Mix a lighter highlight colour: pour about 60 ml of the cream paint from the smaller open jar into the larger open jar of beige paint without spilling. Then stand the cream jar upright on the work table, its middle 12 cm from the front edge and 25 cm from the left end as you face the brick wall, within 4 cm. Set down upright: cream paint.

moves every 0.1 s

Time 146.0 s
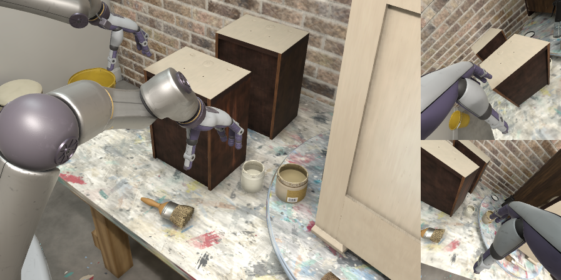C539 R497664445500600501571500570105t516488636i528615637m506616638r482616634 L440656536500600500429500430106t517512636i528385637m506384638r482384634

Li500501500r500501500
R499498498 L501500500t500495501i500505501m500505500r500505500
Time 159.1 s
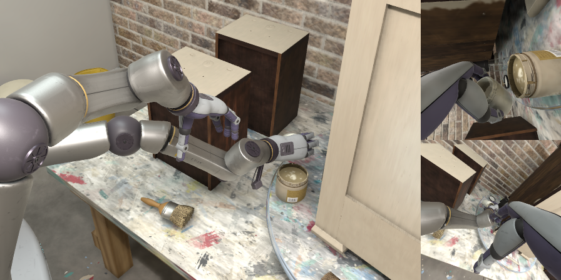C539 R494650437500600501571500570105t516488636i528615637m506616638r482616634 L557709500516556581402517508066t517491637i526409638m506407638r485416634

L500497506482500501500
L500496504487500500500
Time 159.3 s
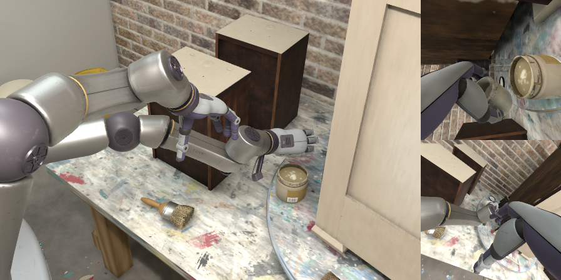C539 R494650437500600501571500570105t516488636i528615637m505616638r482616634 L557709501516566574402517506066t517491637i526409638m506407638r485416634

L500497502493500500500
L501498500497500500500
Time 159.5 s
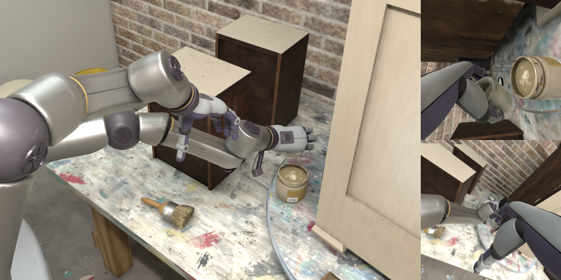C539 R494650437500600501571500570105t516488636i528615637m505616638r482616634 L557709501516569571402517505066t517491637i526409638m506407638r485416634

L501499500
hold
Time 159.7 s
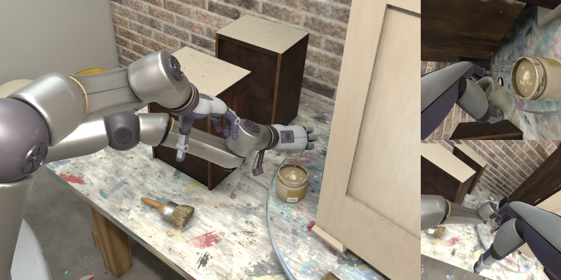C539 R494650437500600501571500570105t516488636i528615637m506616638r482616634 L558708501516569571402518505066t517491637i526409638m505407638r485416634

hold
hold
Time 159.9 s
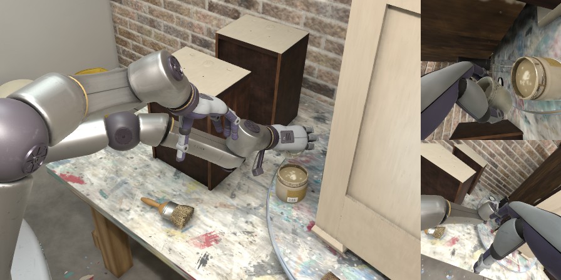C539 R494650437500600501571500570105t516488636i528615637m505616638r482616634 L558708501516569571402518505066t517491637i526409638m505407638r485416634

hold
hold
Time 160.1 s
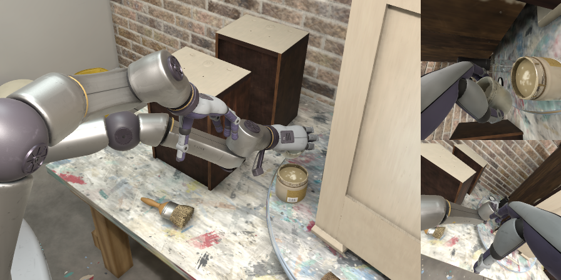C539 R494650437500600501571500570105t516488636i528615637m505616638r482616634 L558708501516569571402518505066t517491637i526409638m506407638r485416634

hold
hold
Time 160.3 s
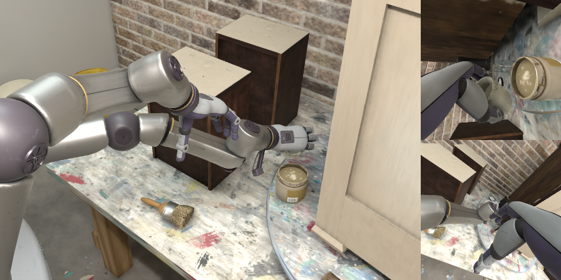C539 R494650437500600501571500570105t516488636i528615637m505616638r482616634 L558708501516569571402518505066t517491637i526409638m506407638r485416634

hold
hold
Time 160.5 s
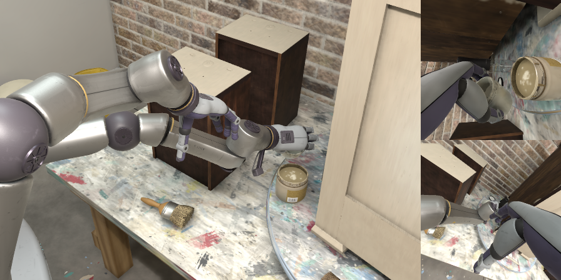C539 R494650437500600501571500570105t516488636i528615637m506616638r482616634 L558708501516569571402518505066t517491637i526409638m505407638r485416634

hold
hold
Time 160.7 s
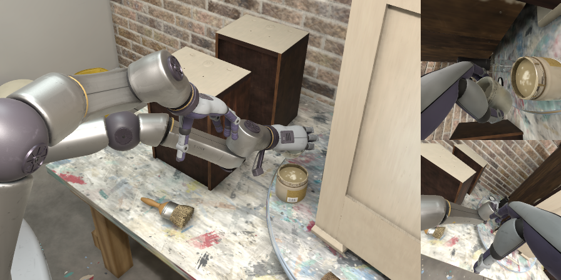C539 R494650437500600501571500570105t516488636i528615637m506616638r482616634 L558708501516569571402517505066t517491637i526409638m506407638r485416634

L499500500499500501500
L497500501498501502500
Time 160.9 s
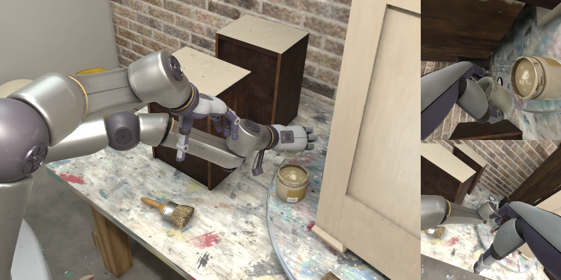C539 R494651437500600501571500570105t516488636i528615637m506616638r482616634 L557709501515570570402517505066t517491637i526409638m505407638r485416634

L492500503496502504500
L485501505494503507500
